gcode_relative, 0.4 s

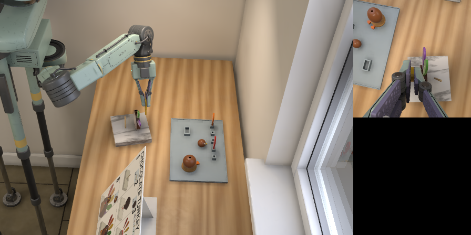R 596 -121 169, 10 -42 -90, -98 -20 -1, 4. Base. Camera 668 -1458 1377, 2 72 -69, 100 1 5

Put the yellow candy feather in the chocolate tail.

G91 G1 X-27.0 Y12.5 Z-2.3 A0.1 B0.3 C1.2 S0.0
